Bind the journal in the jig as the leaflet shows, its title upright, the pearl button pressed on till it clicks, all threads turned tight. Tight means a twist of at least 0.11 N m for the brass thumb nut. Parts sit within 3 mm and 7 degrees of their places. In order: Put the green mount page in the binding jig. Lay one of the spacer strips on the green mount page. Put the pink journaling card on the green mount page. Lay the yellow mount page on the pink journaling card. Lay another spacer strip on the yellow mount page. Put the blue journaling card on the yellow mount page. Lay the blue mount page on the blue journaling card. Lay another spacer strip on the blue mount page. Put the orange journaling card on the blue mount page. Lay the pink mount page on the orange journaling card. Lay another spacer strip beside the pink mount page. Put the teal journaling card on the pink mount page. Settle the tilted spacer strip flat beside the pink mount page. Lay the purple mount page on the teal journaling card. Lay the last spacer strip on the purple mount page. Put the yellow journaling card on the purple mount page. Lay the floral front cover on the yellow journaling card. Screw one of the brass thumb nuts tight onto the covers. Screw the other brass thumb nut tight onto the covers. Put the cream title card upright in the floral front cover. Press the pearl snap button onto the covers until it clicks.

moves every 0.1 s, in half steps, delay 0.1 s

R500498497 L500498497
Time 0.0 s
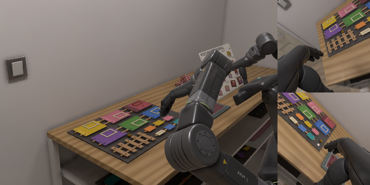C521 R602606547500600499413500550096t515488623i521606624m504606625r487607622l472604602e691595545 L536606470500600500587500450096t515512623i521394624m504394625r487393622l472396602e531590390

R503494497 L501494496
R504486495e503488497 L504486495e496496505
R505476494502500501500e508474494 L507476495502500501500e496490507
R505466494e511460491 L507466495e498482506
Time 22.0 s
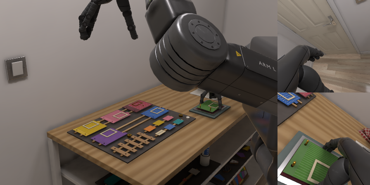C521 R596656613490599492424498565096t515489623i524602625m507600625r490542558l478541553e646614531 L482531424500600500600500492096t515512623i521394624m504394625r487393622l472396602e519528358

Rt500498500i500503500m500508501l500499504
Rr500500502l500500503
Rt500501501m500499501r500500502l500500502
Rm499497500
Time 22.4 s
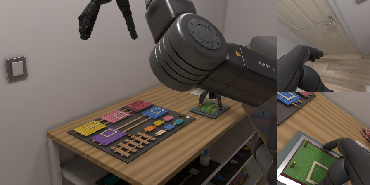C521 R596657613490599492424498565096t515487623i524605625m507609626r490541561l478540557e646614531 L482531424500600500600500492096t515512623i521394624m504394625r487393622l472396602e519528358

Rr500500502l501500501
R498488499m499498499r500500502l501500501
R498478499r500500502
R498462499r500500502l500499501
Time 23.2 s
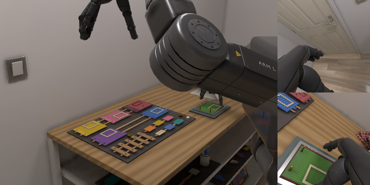C521 R595647613491599492424498565096t515487623i524604625m507606625r490541565l478539559e649610532 L482531424500600500600500492096t515512623i521394624m504394625r487393622l472396602e519528358

R498494499
hold
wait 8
Rm500499501
Ri498501499m499484499
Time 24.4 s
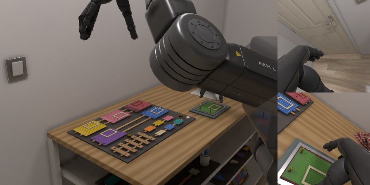C521 R596646613490599492424498565096t515487623i524604625m507606625r490540566l478539559e649610532 L482531424500600500600500492096t515512623i521394624m504394625r487393622l472396602e519528358

Ri495501499m498453485
Ri493502499m499446465
Ri494503498m501461455
Rm502484466
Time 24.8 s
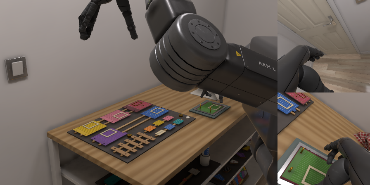C521 R596646613490599492424498565074t515487623i516604625m505548591r490540566l478539559e649610532 L482531424500600500600500492096t515512623i521394624m504394625r487393622l472396602e519528358

hold
hold
hold
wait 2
R488496489501494498500t500509502i500498500
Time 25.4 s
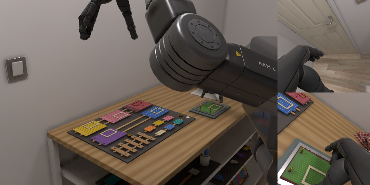C521 R596646613490599492424498565070t515487623i515601625m507544575r490540566l478539559e649610532 L482531424500600500600500492096t515512623i521394624m504394625r487393622l472396602e519528358

R474496478501488498500t500515502i500492500
R455494458501478498500t500515500i500491500
R438494443501470498500t500512494i500493498
R426494435501464498500t500511487i500492490
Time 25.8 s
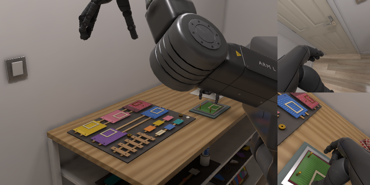C521 R587646605493599492415498553047t515505623i515590625m507544575r490540566l478539559e649611532 L482531424500600500600500492096t515512623i521394624m504394625r487393622l472396602e519528358

R423496433501464498500t501511484i501488482
R422496432501462498500t501510488i501490484
R422496432501462498500t501511494i501491492
R422496432503462500500t500503498i500497498
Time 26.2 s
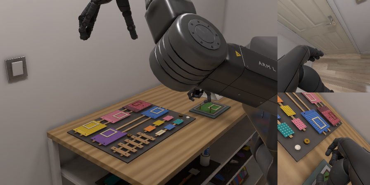C521 R572645591497600492404499528026t517519607i516576608m507544575r490540566l478539559e646612534 L482531424500600500600500492096t515512623i521394624m504394625r487393622l472396602e519528358

R425498431503462500500t500504499i500495500
R423498430503462500500t499499500i500499500m500500499
R423498430503462500500t500502499i500497499m500500497r500500498l501501498
R425498431503464500500t500502500i500498500m499500500r500500501l501500500
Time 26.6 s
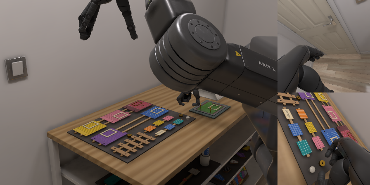C521 R556645577499600494400499501022t516521606i517572607m507544574r490540565l479539559e641612538 L482531424500600500600500492096t515512623i521394624m504394625r487393622l472396602e519528358

R425496431502464501500t501500500i500497500m499500500r500500501
R423496430502462501500t500501500i500496500m500500498r500500498l500500499
R423496430502462501500t501500500i500499500m500500501r499500500l500500501
R425498431503462500500t500501500i500501500r500500501l500500501
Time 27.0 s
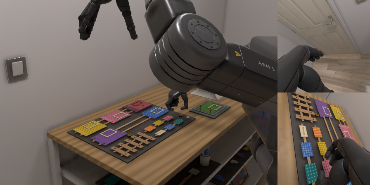C521 R538645561501600496404500470019t517523606i517569607m506544573r490540565l479539559e632612545 L482531424500600500600500492096t515512623i521394624m504394625r487393622l472396602e519528358

R425498431503462500500m500500502
R425498431503464503500
R425500431502464504500
R425508431500462503500
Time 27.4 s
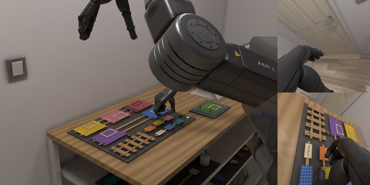C521 R523646547501600498416500446019t517523606i517570607m506544574r490540566l479539560e617610552 L482531424500600500600500492096t515512623i521394624m504394625r487393622l472396602e519528358

R426520433502464501500e414512507
R428530434503464503500e413522493
R433534436502466504500
R448528450500474503500
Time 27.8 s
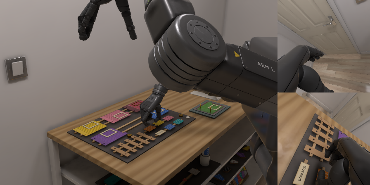C521 R509652535501600500431500428019t517523606i517570607m506544574r490540566l479539560e599614552 L482531424500600500600500492096t515512623i521394624m504394625r487393622l472396602e519528358

R467518468500484503500
R485506484
R498500493
R503498497500500500500
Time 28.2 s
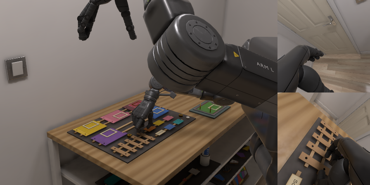C521 R505654531500600500436500423019t517523606i517570607m506544574r490540566l479539560e594615550 L482531424500600500600500492096t515512623i521394624m504394625r487393622l472396602e519528359

hold
hold
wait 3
R504496498
hold
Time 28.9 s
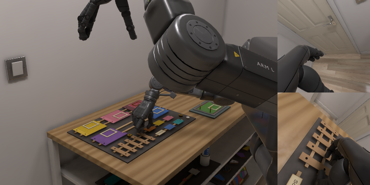C521 R505654531500600500436500423019t517523606i517570607m506544574r490540566l479539560e594615550 L482531424500600500600500492096t515512623i521394624m504394625r487393622l472396602e519528358

hold
hold
R502504494
R504512490
R503520487
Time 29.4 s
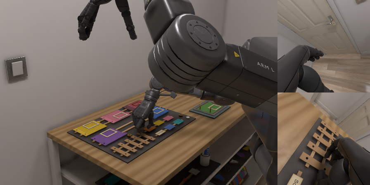C521 R506656530500600500436500423019t517523606i517570607m506544574r490540566l479539560e594616549 L482531424500600500600500492096t515512623i521394624m504394625r487393622l472396602e519528358

R504522490
R502522494
R501516498
R501508498
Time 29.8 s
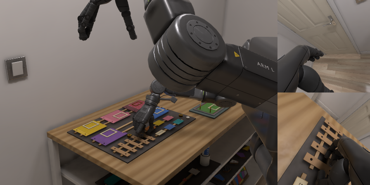C521 R506660529500600500436500423019t517523606i517570607m506544574r490540566l479539560e595617548 L482531424500600500600500492096t515512623i521394624m504394625r487393622l472396602e519528358

R501502498
hold
Rt500503500i500498500
Rt501508500i501492500
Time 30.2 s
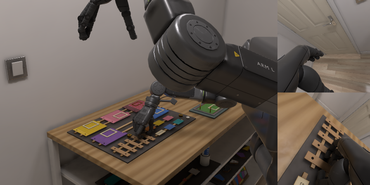C521 R506661529500600500436500423018t517524606i517570607m506544574r490540566l479539560e595617548 L482531424500600500600500492096t515512623i521394624m504394625r487393622l472396602e519528359

Rt501511500i501489501
Rt500509500i501490500
Rt500506500i501495500
Rt500496499i501498498m500500499r500500499
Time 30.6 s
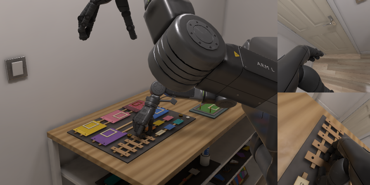C521 R506661529500600500436500423007t517532608i518562609m506544574r490540566l479539560e595617548 L482531424500600500600500492096t515512623i521394624m504394625r487393622l472396602e519528359

Rt500498498i501496497m500500497r500500497l500500498
Rl501500497
Rt500502499i500496499m500500497r500500497
R501494498t500503499m500500497r500500497l501500497
